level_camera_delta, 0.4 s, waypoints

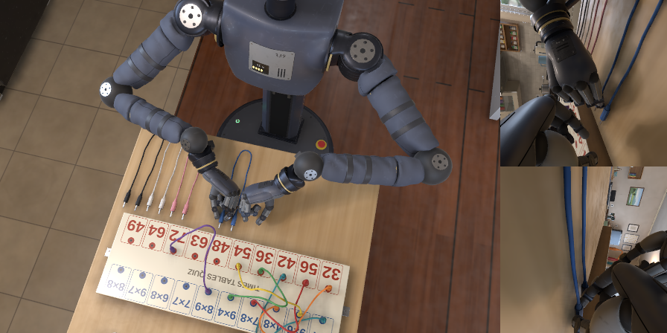R -95 1281 366, -17 57 -81, 97 -6 -24, 2, tips 14 35 123, 16 60 125, 6 44 67, -10 41 60, -21 40 54. L -11 1232 343, -20 74 -64, 97 6 -23, 9, tips 15 -30 124, 16 -64 126, 6 -44 74, -10 -40 66, -21 -39 59. Base. Camera 1291, -1 93 37, 100 1 0

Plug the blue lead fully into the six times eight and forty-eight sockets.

R500502499501500500504t502497501i500502501m500500504r500500503l500499503 L500500500500500500499t500500500i500499500m500500500r500500499l499500500 B500500500
